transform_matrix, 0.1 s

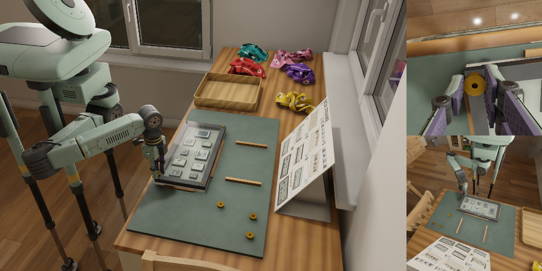R 487 -128 70, 0 0 -100, 12 99 0, 23. Base. Camera 909 -988 922, -22 78 -59, 97 26 -2
matrix: -0.992 0.123 -0.003 0.487 0.123 0.992 -0.001 -0.128 0.003 -0.001 -1.000 0.070; gripper: 0.023
base: 0.000 0.000 0.000

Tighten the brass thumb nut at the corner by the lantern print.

matrix: -0.798 0.602 -0.003 0.487 0.602 0.798 0.001 -0.128 0.003 -0.001 -1.000 0.070; gripper: 0.014
